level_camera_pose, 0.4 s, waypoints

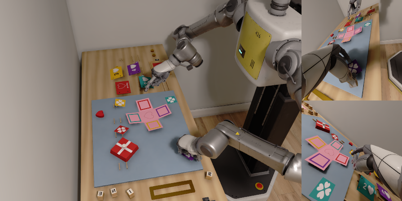R 33 861 1029, -18 98 -6, -93 -19 -31, 0, tips 27 85 102, 31 119 131, 6 44 70, -11 41 63. L 161 909 661, 11 99 12, 73 0 -68, 23, tips 15 -23 122, 17 -78 123, 7 -47 73, -11 -45 64. Base. Camera 942, 0 68 73, 100 0 0
R508715507482598494407481469000t500500500i500500500m500500500r500500500 L540727415511599512573500432023t500500500i500500500m500500500r500500500 B500500500

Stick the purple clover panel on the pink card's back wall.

R516715505482598494407481469000t500500501m500500499r500500501 L533722434517598514562500422020t500497499i500502500m500500502r500501501
